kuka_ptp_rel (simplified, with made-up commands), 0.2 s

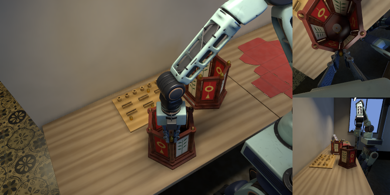R joints -14 32 49 118 -34 45 -66, 274 342 235, 0 1 -100, -51 -86 -1, 17. Torso joints 432. Base. Camera -110 579 984, 61 -25 -75, -48 -87 -10

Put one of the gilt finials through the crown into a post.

PTP_REL {A1 -0.55, A2 0.65, A3 -0.57, A4 -0.18, A5 -0.56, A6 -0.32, A7 0.40}
GRIP(9.5)
